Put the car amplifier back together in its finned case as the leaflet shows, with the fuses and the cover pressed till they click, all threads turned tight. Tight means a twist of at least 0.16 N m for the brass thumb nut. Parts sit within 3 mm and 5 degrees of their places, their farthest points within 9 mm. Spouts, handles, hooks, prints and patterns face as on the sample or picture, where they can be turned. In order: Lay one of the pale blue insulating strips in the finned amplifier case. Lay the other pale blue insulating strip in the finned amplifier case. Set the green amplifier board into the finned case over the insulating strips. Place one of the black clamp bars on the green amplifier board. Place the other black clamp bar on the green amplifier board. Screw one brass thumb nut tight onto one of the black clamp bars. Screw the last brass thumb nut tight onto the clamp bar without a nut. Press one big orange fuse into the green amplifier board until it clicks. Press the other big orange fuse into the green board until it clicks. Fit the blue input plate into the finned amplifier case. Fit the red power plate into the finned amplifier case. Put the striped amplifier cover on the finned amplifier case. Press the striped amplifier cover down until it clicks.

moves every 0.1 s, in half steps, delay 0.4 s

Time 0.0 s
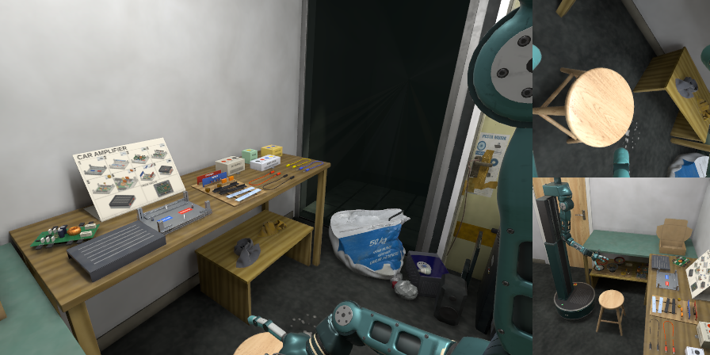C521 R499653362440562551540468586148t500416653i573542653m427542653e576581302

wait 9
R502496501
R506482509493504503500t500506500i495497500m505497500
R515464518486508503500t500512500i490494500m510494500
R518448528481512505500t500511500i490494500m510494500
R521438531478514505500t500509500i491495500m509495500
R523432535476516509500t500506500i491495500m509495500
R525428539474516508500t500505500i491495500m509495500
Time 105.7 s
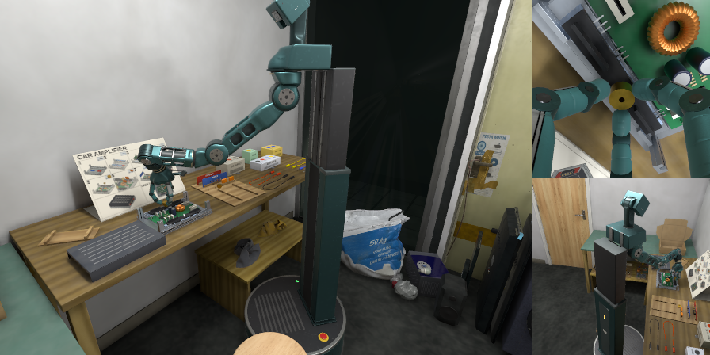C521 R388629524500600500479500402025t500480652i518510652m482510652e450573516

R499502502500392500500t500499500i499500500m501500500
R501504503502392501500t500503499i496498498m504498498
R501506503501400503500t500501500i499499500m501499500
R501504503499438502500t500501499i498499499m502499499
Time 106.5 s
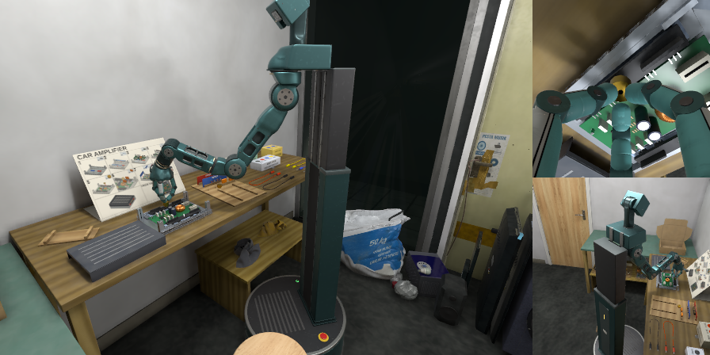C521 R388627523500600500596500472009t500487652i511506651m489507651e468590523

R501502498500502500500t500498501i501501501m499501501
R501504498500510500500t500497502i504502502m496502502
R500508500501546498500
R500508500499582497500
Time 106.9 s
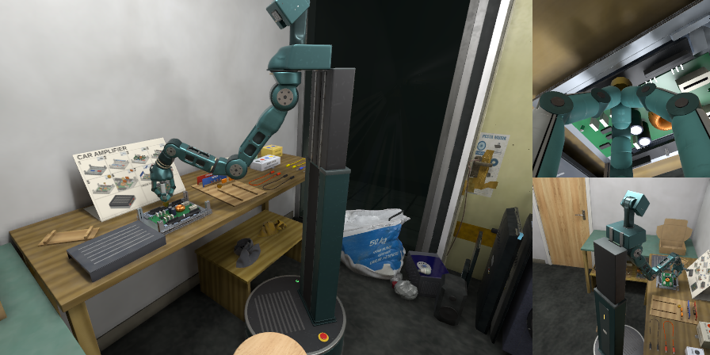C521 R388627524500600500598500481000t500491650i507504649m493504649e468591523

R503508499500602500500t500498501i501501501
R503508499500608500500t500497501m499501501
R500508500501608498500
R500508500499608497500t500497502i502501502
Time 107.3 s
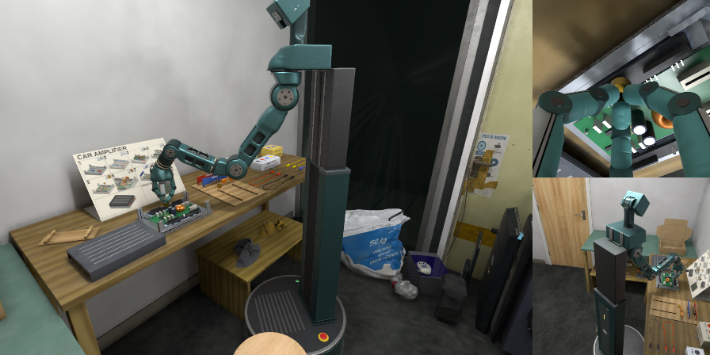C521 R388628524500600500594500467006t500489651i510506651m490506651e467590522

R500504500499608497500
R500500500501594498500t500496502m499501501
R500496500501518498500i503502502
R500494500501438498500t500499500
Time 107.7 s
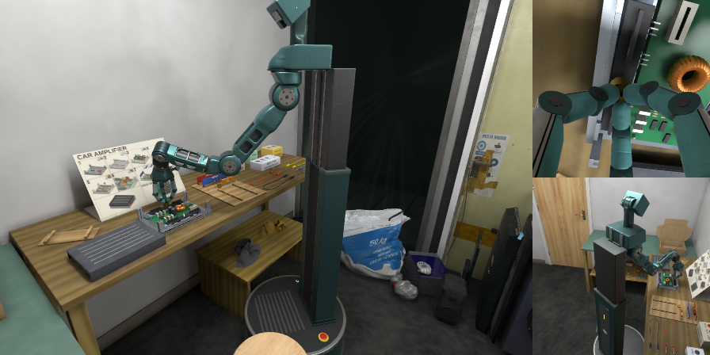C521 R388628523499600500544500410007t500489651i510506651m489506652e460584517

R503494499500400500500t500502499
R504496500500394500500i500500499
R503498502500394500500
R499502502500394500500i499499499
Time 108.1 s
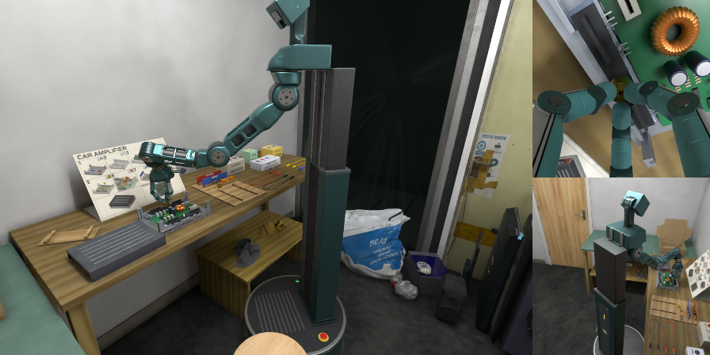C521 R388627523500600500501500400011t500485653i511507653m489507652e454579516

R499506502500394500500
R499508502501408503500
R501510503501482503500
R502510501500562500500
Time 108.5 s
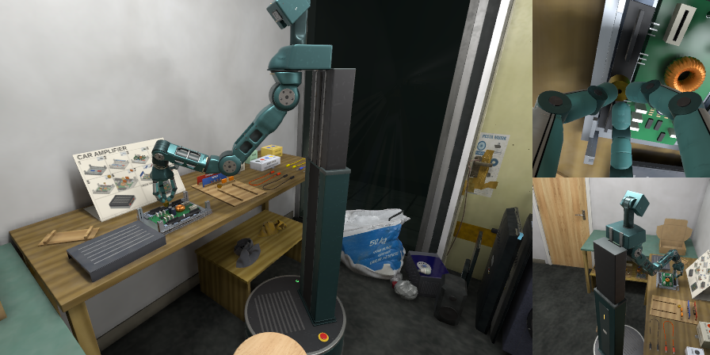C521 R389626523500600500564499424010t500487652i512507653m489507652e462586519

R503510499499600497500m501500500
R500510500499610497500
R500510500501612498500
R500508500501610498500
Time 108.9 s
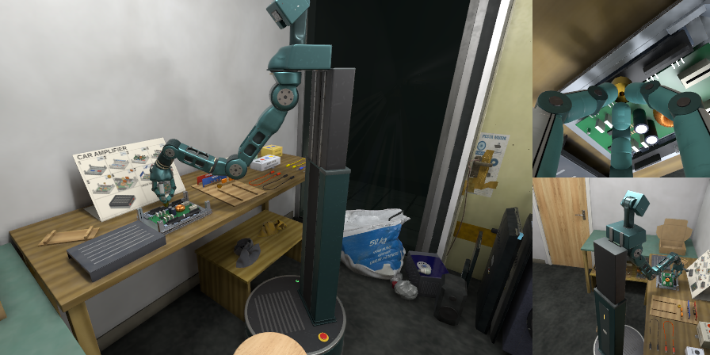C521 R388628524499600500594501466010t500487652i511506652m488507652e468590522

R500504500501610498500
R501500503504596498500i501501501
R501496503504520498500m500500501
R502494501501440498500
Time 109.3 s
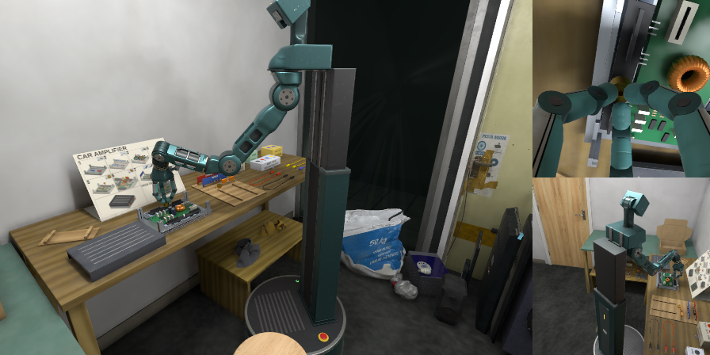C521 R388628523499600499545499411009t500487652i511506652m489506652e460584518

R503494499500402500500
R503494502502394501500
R502498501502394501500
R500502500500394500500
